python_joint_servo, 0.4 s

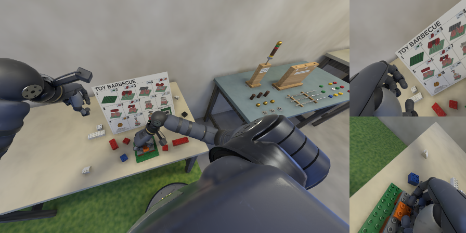R joints 15 27 -35 111 53 -74 -34, 405 -63 47, 0 1 -100, 23 97 1, 11, tips 18 28 106, 18 66 108, 6 43 74, -10 40 66, -21 39 59. L joints 70 22 -52 112 47 -104 52, 522 40 339, 0 0 -100, -97 26 0, 12, tips 18 -28 106, 17 -66 108, 6 -44 74, -10 -40 66, -22 -39 59. Torso joints 699. Base. Head -37 53. Camera 110 -44 662, 48 -36 -80, -60 -80 0
right.servo_j([0.260, 0.471, -0.617, 1.939, 0.919, -1.300, -0.602])
right.gripper.move(0.011)
right.move_thumb(0.018, 0.028, 0.106)
right.move_index(0.018, 0.066, 0.108)
right.move_middle(0.006, 0.043, 0.074)
right.move_ring(-0.010, 0.040, 0.066)
right.move_little(-0.021, 0.039, 0.059)
left.servo_j([1.217, 0.387, -0.910, 1.959, 0.827, -1.818, 0.902])
left.gripper.move(0.012)
left.move_thumb(0.018, -0.028, 0.106)
left.move_index(0.017, -0.066, 0.108)
left.move_middle(0.006, -0.044, 0.074)
left.move_ring(-0.010, -0.040, 0.066)
left.move_little(-0.022, -0.039, 0.059)
torso.move(0.699)
base.move(0.000, 0.000, 0.000)
head.move(-0.640, 0.926)

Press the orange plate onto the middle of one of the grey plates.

right.servo_j([0.252, 0.469, -0.624, 1.917, 0.918, -1.280, -0.624])
right.move_index(0.017, 0.066, 0.108)
right.move_little(-0.021, 0.039, 0.060)
left.move_thumb(0.018, -0.029, 0.105)
left.move_little(-0.021, -0.039, 0.059)
head.move(-0.638, 0.925)
